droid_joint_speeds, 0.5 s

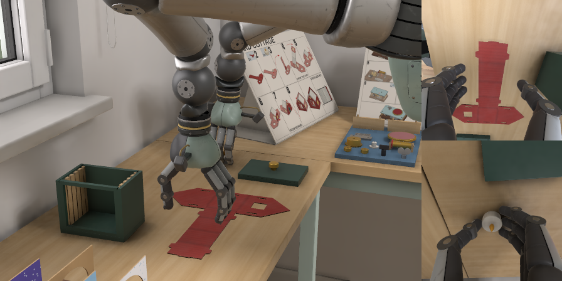R joints 91 10 -125 55 -57 18 32, 672 -139 20, 6 2 -100, -34 94 0, 33, tips 0 -26 146, 23 22 147, 0 25 147, -23 19 147. L joints 105 45 -124 119 -64 -2 1, 443 233 74, 1 0 -100, 94 35 0, 92, tips 0 56 145, 23 -54 147, 0 -54 147, -23 -54 147. Torso joints 724. Base. Camera -248 1003 550, 61 -72 -32, -77 -64 -1

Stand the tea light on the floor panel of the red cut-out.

[0.00, 0.00, 0.00, 0.00, 0.00, 0.00, 0.00, 0.88, 0.000, 0.026, -0.008, 0.000, -0.010, -0.004, 0.000, -0.015, -0.003, 0.000, -0.006, -0.002, 0.00, 0.00, 0.00, 0.00, 0.00, 0.00, 0.00, 0.27, 0.000, 0.000, 0.000, 0.000, 0.000, 0.000, 0.000, 0.000, 0.000, 0.000, 0.000, 0.000, 0.000, 0.000, 0.000, 0.000]
